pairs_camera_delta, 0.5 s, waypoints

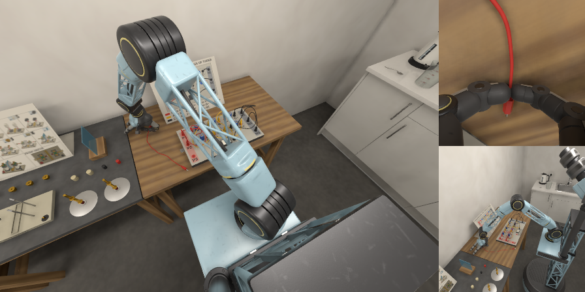R -438 -99 1013, -7 40 91, -100 -5 -6, 0, tips 0 -14 158, 30 124 157, 0 8 161, -30 125 157. Base. Camera 789, 0 -56 -83

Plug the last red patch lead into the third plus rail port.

position x=+0 y=-21 z=-39 rotation rx=+0.1 ry=+0.0 rz=-0.2 grip=+1 thumb thumb_x=+0 thumb_y=+8 thumb_z=-5 index index_x=+0 index_y=-7 index_z=+6 middle middle_x=+0 middle_y=-14 middle_z=-9 ring ring_x=+0 ring_y=-8 ring_z=+7 | base forward=+0 left=+0 turn_left=+0.0
